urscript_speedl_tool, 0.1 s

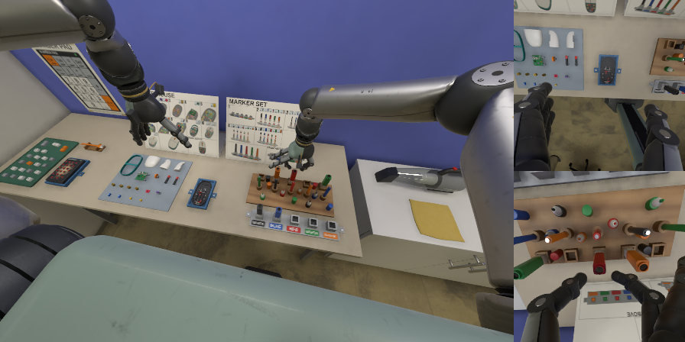R 163 570 429, 1 100 0, -98 1 18, 34, tips 0 -27 145, 23 103 129, 0 25 146, -23 102 129. L -286 374 388, 0 100 0, 98 0 -21, 126, tips 0 76 145, 23 -74 147, 0 -74 147, -23 -74 147. Base. Camera 704, 0 81 58, 100 0 0

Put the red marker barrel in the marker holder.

speedl(in_tool([0.000, 0.002, 0.060, 0.00, 0.00, 0.00]), a=5) # right
rq_move(185) # right
set_thumb([0.000, 0.000, 0.000]) # right
set_index([0.000, 0.000, 0.000]) # right
set_middle([0.000, 0.000, 0.000]) # right
set_ring([0.000, 0.000, 0.000]) # right
speedl(in_tool([0.000, 0.000, 0.000, 0.00, 0.00, 0.00]), a=5) # left
rq_move(0) # left
set_thumb([0.000, 0.000, 0.000]) # left
set_index([0.000, 0.000, 0.000]) # left
set_middle([0.000, 0.000, 0.000]) # left
set_ring([0.000, 0.000, 0.000]) # left
set_base([0.000, 0.000, 0.00])
